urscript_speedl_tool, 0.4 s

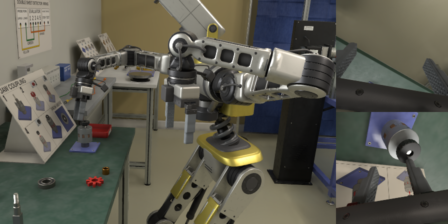R -335 412 1307, -11 94 -32, 51 -23 -83, 46. L 39 278 811, 0 100 0, 36 0 -93, 110. Base. Camera 1322, 1 28 96, 100 -5 0

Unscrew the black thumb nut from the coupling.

speedl(in_tool([0.015, 0.046, 0.005, 0.00, 0.00, 0.00]), a=5) # right
rq_move(149) # right
speedl(in_tool([0.000, 0.000, 0.000, 0.00, 0.00, 0.00]), a=5) # left
rq_move(0) # left
set_base([0.000, 0.000, 0.000])
